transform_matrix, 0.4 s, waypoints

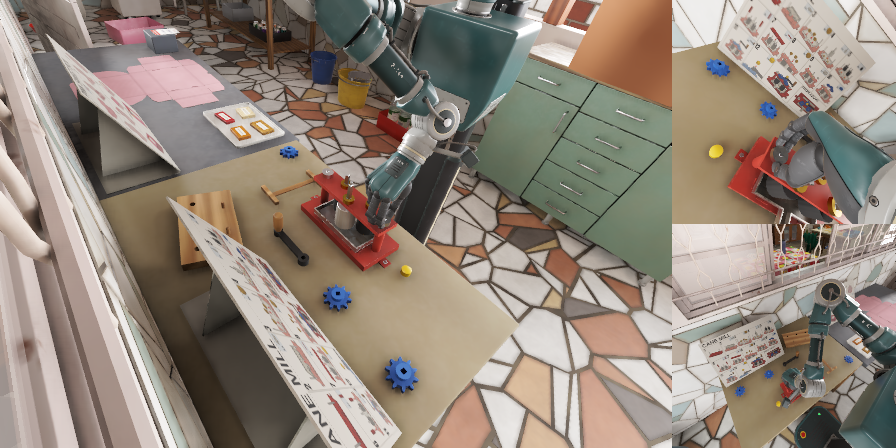R 345 78 121, 0 0 -100, 100 -9 0, 21, tips 14 27 124, 23 64 125, 6 62 125, -10 43 56, -22 42 51. Base. Camera 821 296 592, -58 -41 -71, -67 74 11
matrix: 0.089 0.996 -0.003 0.345 0.996 -0.089 0.002 0.078 0.001 -0.003 -1.000 0.121; gripper: 0.021; thumb: 0.014 0.027 0.124; index: 0.023 0.064 0.125; middle: 0.006 0.062 0.125; ring: -0.010 0.043 0.056; little: -0.022 0.042 0.051
base: 0.000 0.000 0.000

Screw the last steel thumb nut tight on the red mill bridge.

matrix: 0.448 0.894 0.002 0.345 0.894 -0.448 -0.003 0.078 -0.002 0.003 -1.000 0.120; gripper: 0.006; thumb: 0.018 0.047 0.119; index: 0.023 0.056 0.122; middle: 0.006 0.054 0.122; ring: -0.010 0.044 0.056; little: -0.021 0.042 0.051
